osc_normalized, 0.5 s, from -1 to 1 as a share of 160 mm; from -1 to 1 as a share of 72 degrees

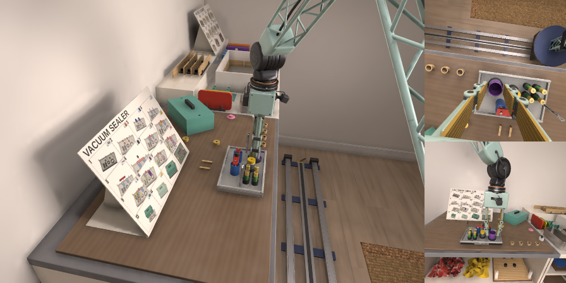R 411 -659 83, 0 0 -100, -2 100 0, 51. Base. Camera 387 225 674, 17 -82 -55, -97 -22 2

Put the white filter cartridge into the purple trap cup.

[0.055, -0.214, 0.449, 0.002, 0.002, 0.000, 0.69, 0.000, 0.000, 0.000]
